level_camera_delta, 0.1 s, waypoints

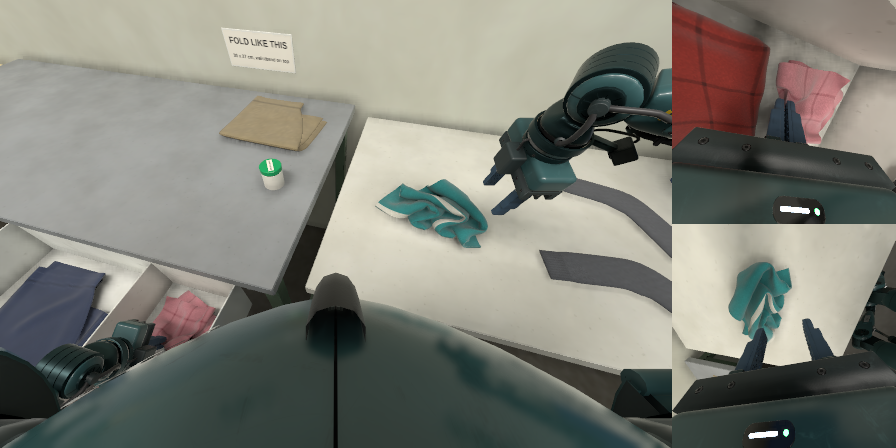R 282 328 322, 0 98 22, -1 22 -98, 50. L -406 633 150, -3 92 40, 21 -39 90, 3. Base. Head 0 52. Camera 1330, 0 79 61, 100 0 0

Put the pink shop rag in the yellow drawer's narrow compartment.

R500500500500500500500 L499501497500500500523 B500500500 E499498
